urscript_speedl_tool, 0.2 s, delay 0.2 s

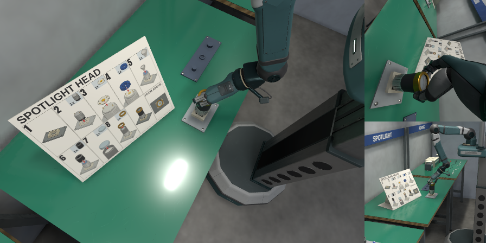R 134 627 364, -22 90 38, -88 -1 -48, 53, tips 14 11 124, 24 80 125, 7 80 125. Camera 757, 7 92 40, 100 -8 0

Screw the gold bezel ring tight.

speedl(in_tool([-0.007, -0.001, 0.001, 0.08, 1.13, 1.64]), a=5)
rq_move(153)
set_thumb([0.000, 0.000, 0.000])
set_index([0.000, 0.000, 0.000])
set_middle([0.000, 0.000, 0.000])
